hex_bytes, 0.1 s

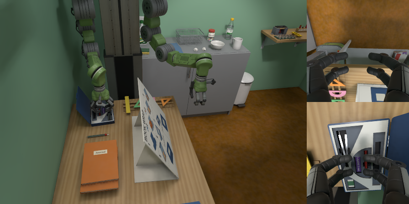R -273 812 927, 0 100 0, -99 0 -17, 22, tips 18 -19 131, 18 19 130, -18 19 130, -18 -19 131. L 263 761 963, -1 100 0, 16 0 -99, 42, tips 18 29 131, 18 -29 131, -18 -29 131, -18 29 130. Base. Camera 1703, 1 63 78, 100 -2 0

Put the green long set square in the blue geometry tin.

7D46E37DE7FB7FF892A6B8007EF80880080E8008008008008007F4800800800800800800800A98800800800800800800800800800800800800800800800
